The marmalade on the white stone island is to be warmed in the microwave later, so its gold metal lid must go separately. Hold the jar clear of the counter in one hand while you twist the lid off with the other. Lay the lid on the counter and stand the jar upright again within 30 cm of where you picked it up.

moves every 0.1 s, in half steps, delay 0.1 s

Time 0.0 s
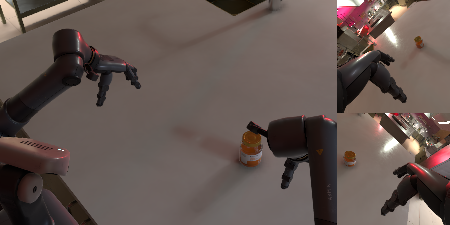C542 R565709425500600500576500565096t517487622i529606624m506607625r482607621e549687323 L454707496500600500424500435096t517513622i529394623m506393625r482393621e371721472

hold
R499506504503500501500 L502500499500502500500
R498516513506502505500 L506502500500506500500e491492499
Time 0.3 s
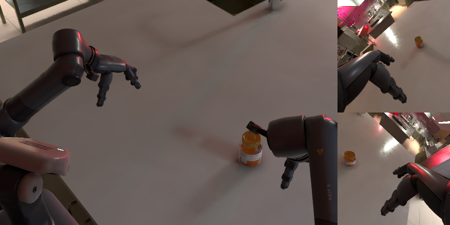C542 R565709425500600501576499565096t517487622i529606624m506607625r482607621e549688323 L454707496500600500423500436096t517513622i529394623m506393625r482393621e371721472

R498532526511502509500 L515506500500514500500e487482498
R497546539518504511500 L521508500500520500500e489484499
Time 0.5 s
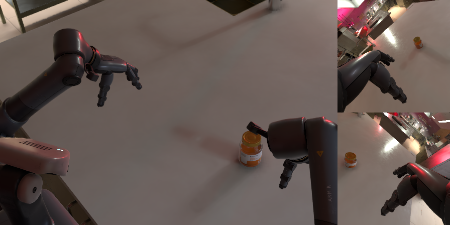C542 R564713428497600505576499564096t517487622i529606623m506607625r482607621e549690324 L455707496500600500420500440096t517513622i529394623m506393625r482393621e369719472

R497556549524506516500 L527508500500524500500
R495566556529506518500 L532510501500530500500
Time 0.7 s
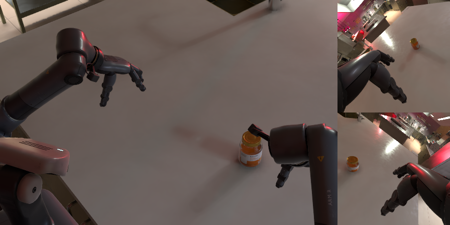C542 R564717432493599511578498563096t517487622i529606623m506607625r482607621e550692324 L457708496499600500416499445096t517513622i529394623m506393625r482393621e369718472

R495570556531508520500 L534512502499532498500
R494568554531508520500 L535514499499534498500
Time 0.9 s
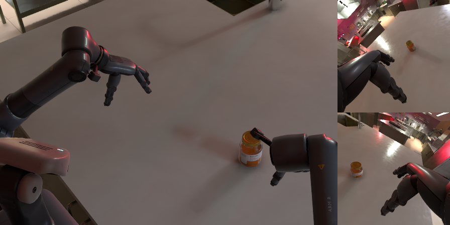C542 R563724439486597522579497561096t517487622i529606623m506607625r482607621e550697325 L461709497499600500410499456096t517513622i529394623m506393625r482393621e370717473

R495564552533508519500 L535512499500534500500
R495562550533508519500 L535512499502534499500
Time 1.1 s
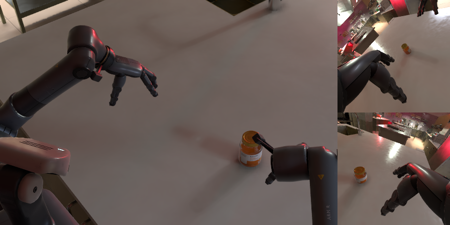C542 R562731445480592533581497558096t517487622i529606623m506607625r482607621e550703326 L465711497500600500405500468096t517513622i529394623m506393625r482393621e372718474

R494560548533508519500 L535512499502534499500
R496558547533510517500 L535512499500534500500
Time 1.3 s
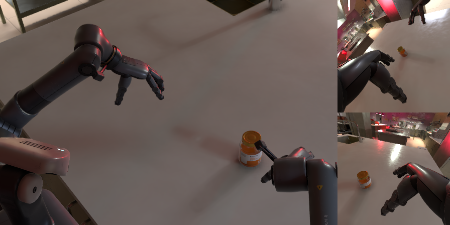C542 R561738451474585545583496556096t517487622i529606623m506607625r482607621e549709327 L469712496500600500402500480096t517513622i529394623m506393625r482393621e375717475

R495558545531510518500 L536512501499534498500
R493558544531510520500 L536512501499534498500
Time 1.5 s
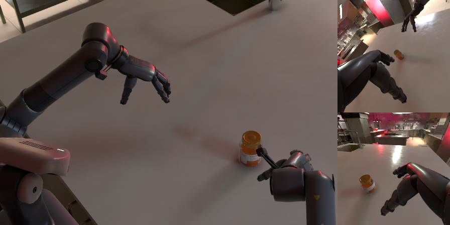C542 R560744457470577556585495552096t517487622i529606623m506607625r482607621e548715328 L473714497499600500400499494096t517513622i529394623m506393625r482393621e378717477

R494556542533510519500 L534512500500534500500
R496554541533510517500 L535512499500534500500
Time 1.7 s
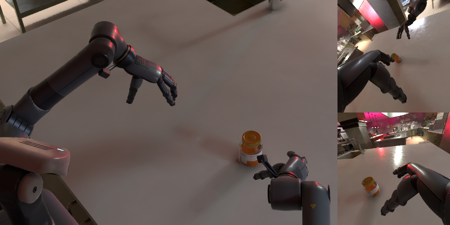C542 R559751463466565568588496548096t517487622i529606623m506607625r482607621e546725330 L478716497500600500401500510096t517513622i529394623m506393625r482393621e385717479

R495552539533510517500 L535512499500534500500
R494552540533510517500 L535512499500534500500
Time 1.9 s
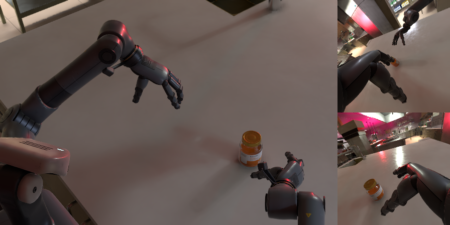C542 R559755467465557574589496545096t517487622i529606623m506607625r482607621e544728331 L481717497500600500402500520096t517513622i529394623m506393625r482393621e387718479

R494552540533510517500 L534512502501532497500
R494550540533510517500 L534512502502532499500
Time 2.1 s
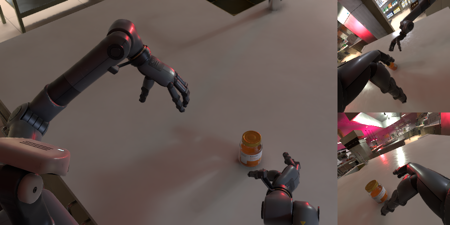C542 R558760472464545582591497541096t517487622i529606623m506607625r482607621e541734334 L485718497500600500406500533096t517513622i529394623m506393625r482393621e393718481

R494546535530510516500 L532510501500530500500
R495540531525508513500 L527508500500526500500
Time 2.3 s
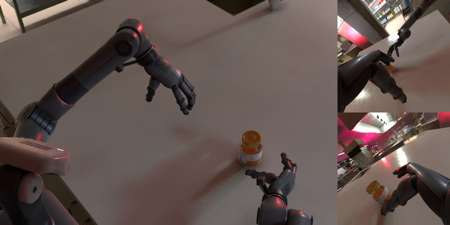C542 R557765476465532588593498538096t517487622i529606623m506607625r482607621e537740338 L489719497500600500410500544096t517513622i529394623m506393625r482393621e398718481

R496530522520506510500 L521506500500520500500
R498518515514504506500 L513504500500514500500
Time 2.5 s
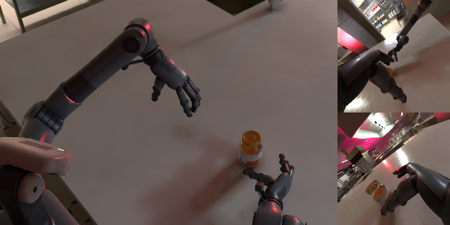C542 R557770480466521592594500535096t517487622i529606623m506607625r482607621e534743344 L492720497500600500416500554096t517513622i529394623m506393625r482393621e404717482

R498510507508504504500 L506502498
L502500499
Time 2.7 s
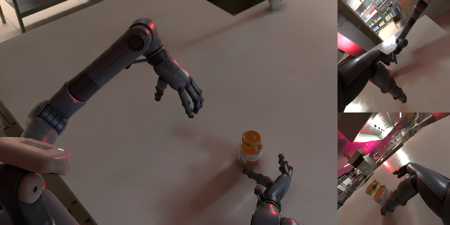C542 R557771481466518593594500534096t517487622i529606623m506607625r482607621e533743345 L493721497500600500417500556096t517513622i529394623m506393625r482393621e405717482

hold
R500500500
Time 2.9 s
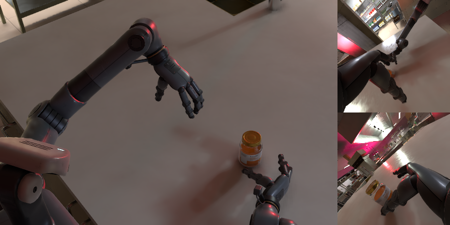C542 R557771481467517593594500533096t517487622i529606623m506607625r482607621e532745345 L493721497500600500417500556096t517513622i529394623m506393625r482393621e406717482

hold
R499502509t500502500i500499500r500497500 L500500500500506500500
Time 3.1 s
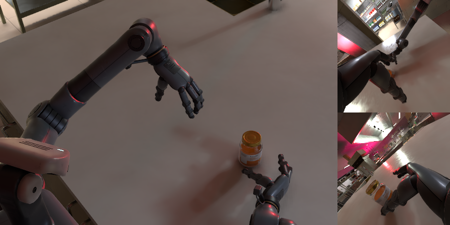C542 R557771481467517593594500533096t517487622i529606623m506607625r482607621e532745345 L493721497500600500417500556096t517513622i529394623m506393625r482393621e406717482

R494502521t500508502i500496501m500497500 L498500501500514500500
R487504538t500502501i500498501 L498500501500524500500
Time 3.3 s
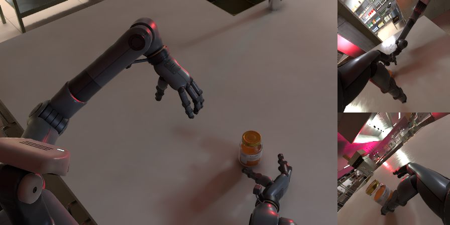C542 R557771482467517593594500533096t517489622i529605624m506607625r482605621e532745346 L493721497500600500419500559096t517513622i529394623m506393625r482393621e406717482

R479508555 L500500500500534500500e518476505
R477510566 L500500500500540500500e513462507
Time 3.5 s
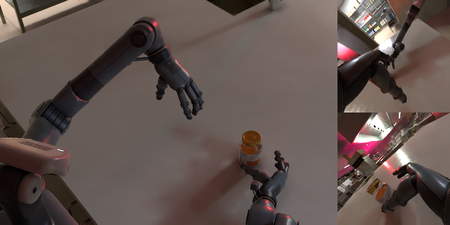C542 R555772487467517593594500533096t517491623i529604624m506605625r482604621e531744350 L493721497500600500426500567096t517513622i529394623m506393625r482393621e408717482

R477510568500500500500 L499500503500540500500e515454508
R479508555 L500500500500534500500e510458505
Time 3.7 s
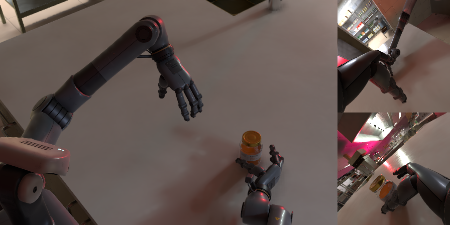C542 R552773495467517593594500534096t517490623i529604624m506604625r482604621e528742358 L493721497500600500437500578096t517513622i529394623m506393625r482393621e410713483

R485504538 L500498500500526500500e509464503
R492502521 L499498498500516500500
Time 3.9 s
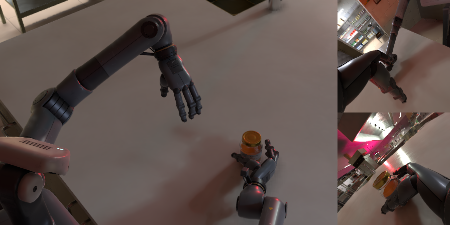C542 R550774500466517593594500534096t517490623i529604624m506604625r482604621e525738367 L493721497500600500447500585096t517513622i529394623m506393625r482393621e411708483

hold
hold
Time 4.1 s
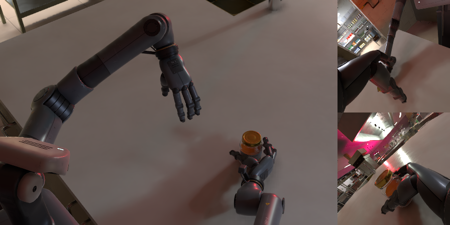C542 R549774502467517593594500534096t517490623i529604624m506604625r482604621e523737370 L493721497501600500451500587096t517513622i529394623m506393625r482393621e412705483

hold
Rt500507501i500495501m500497500r500497500
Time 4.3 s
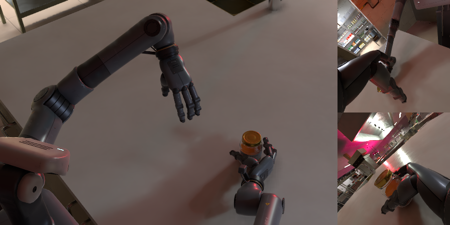C542 R549774502467517593594500534096t517490623i529604624m506604625r482604621e523737371 L493721497501600500451500587096t517513622i529394623m506393625r482393621e412706483

R500500500t500512501i499490500m500491500r501491500
Rt500514501i499488500m500488500r501488500
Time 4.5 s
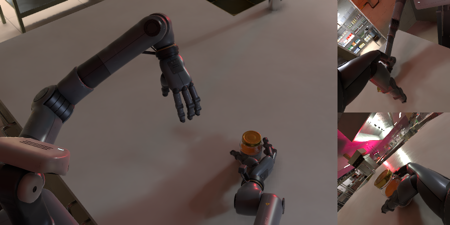C542 R549774502467517593594500534087t517496624i528598625m506601625r483600621e523737371 L493721497501600500451500587096t517513622i529394623m506393625r482393621e412706483

Rt500511500i499490499m500488500r501488500
Rt500510500i499489500m500488500r501488500
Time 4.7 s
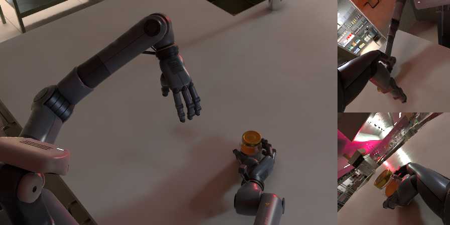C542 R549774502467517593594500534074t517502624i528592625m506594625r483594621e523737371 L493721497501600500451500587096t517513622i529394623m506393625r482393621e412706483

Rt500512500i499488500m500488500r501488500
Rt500501500i500500501m500488500r500501500
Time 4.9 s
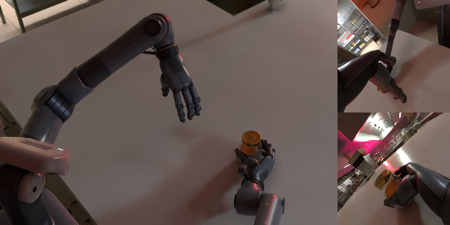C542 R549774502467517593594500534065t517506624i527587625m506588625r484588621e523737371 L493721497501600500451500587096t517513622i529394623m506393625r482393621e412706483

Rt500510500i500498500m500501500r500500499
Rt501523498i500493499m500500499r500499500
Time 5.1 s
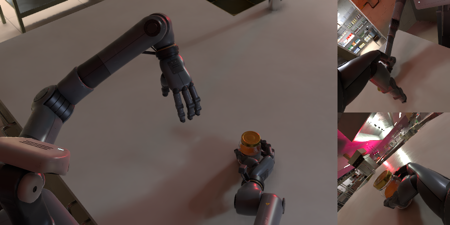C542 R549774502467517593594500534065t517504624i527586625m506585625r484587621e523736371 L493721497501600500451500587096t517513622i529394623m506393625r482393621e412706483

R500500500t502535495i499484499m500496499r500496500
R500498500t502533495i499483499m500492499r500495500
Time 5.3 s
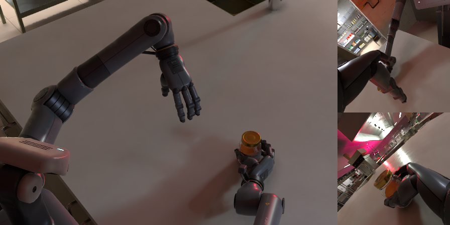C542 R549774502467517593594500534063t517508624i527587625m506588625r484588621e522736371 L493721497501600500451500587096t517513622i529394623m506393625r482393621e412706483

R500486500t502532495i499481499m500490499 L506502498500504500500
R497472497t503532495 L513506496500508500500
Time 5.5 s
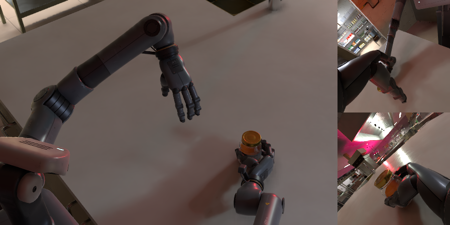C542 R549774502467517593594500534062t516508624i527587625m506588625r484588621e523737371 L493721497501600500451500587096t517513622i529394623m506393625r482393621e412706483

R484456495502492499500 L523510493502514499500e525490499
R472450490502484499500m500491499 L529514491502520499500e530484497
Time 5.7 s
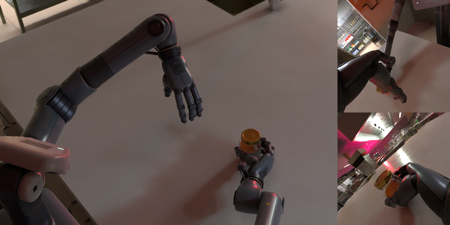C542 R548769502465517592593500536062t515508624i527586625m506587625r484588621e525738367 L496723496501600500457500590096t517513622i529394623m506393625r482393621e415705483

R454456487502476499500 L536516489500524500500e546482494
R442474482502468499500 L542522487500528500500e555486489
